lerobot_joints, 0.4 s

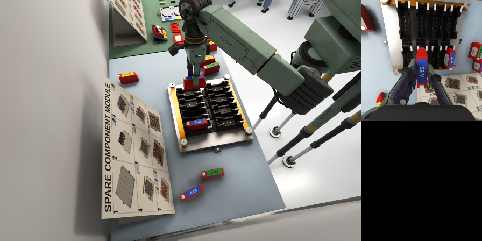R joints -49 122 73 95 61 109 -53, 672 -21 1044, -1 16 -99, 0 99 16, 21. Torso joints 577. Base. Camera 805 451 1596, -8 -48 -87, -98 19 -2
{"j1.pos": -49.5, "j2.pos": 121.9, "j3.pos": 72.7, "j4.pos": 95.2, "j5.pos": 61.2, "j6.pos": 109.3, "j7.pos": -52.8, "grip.pos": 18, "t1.pos": 577.0, "forward.pos": 0.0, "left.pos": 0.0, "turn_left.pos": 0.0}

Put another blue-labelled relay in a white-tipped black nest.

{"j1.pos": -43.4, "j2.pos": 121.0, "j3.pos": 77.1, "j4.pos": 95.2, "j5.pos": 62.7, "j6.pos": 105.8, "j7.pos": -56.6, "grip.pos": 11, "t1.pos": 577.0, "forward.pos": 0.0, "left.pos": 0.0, "turn_left.pos": 0.0}
